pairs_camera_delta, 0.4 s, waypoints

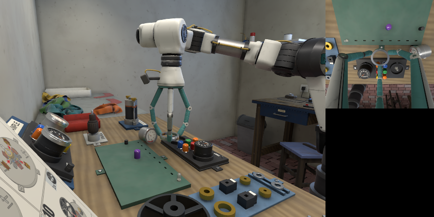R 21 79 598, -2 98 20, 4 -20 98, 54, tips 0 -32 199, 30 17 199, -30 17 199. Camera 1126, 1 -98 -20

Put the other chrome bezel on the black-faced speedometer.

position x=+91 y=-2 z=-18 rotation rx=+0.0 ry=+0.1 rz=-0.6 grip=-15 thumb thumb_x=+0 thumb_y=+10 thumb_z=-3 index index_x=-14 index_y=-8 index_z=-3 middle middle_x=+15 middle_y=-8 middle_z=-4
